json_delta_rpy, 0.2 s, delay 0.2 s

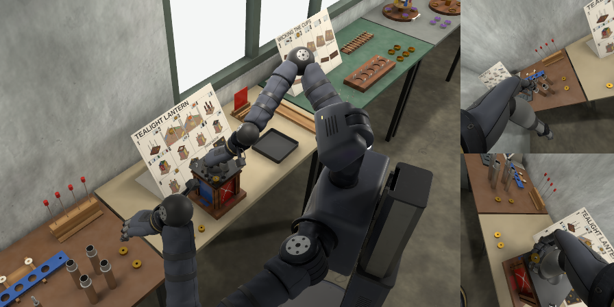R 463 -45 187, 0 0 -100, 92 40 0, 16, tips 16 31 124, 24 61 125, 6 62 125, -10 43 56, -22 42 51. L 442 343 347, 0 0 -100, -100 0 0, 96, tips 15 12 123, 21 -106 124, 4 -106 125, -13 -107 122, -28 -104 102. Base. Camera -26 826 1287, 32 -64 -70, -90 -45 0

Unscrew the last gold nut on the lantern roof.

{"right": {"rotation": {"roll": 0.2, "pitch": 0.2, "yaw": 13.9}, "grip": 0.01}}
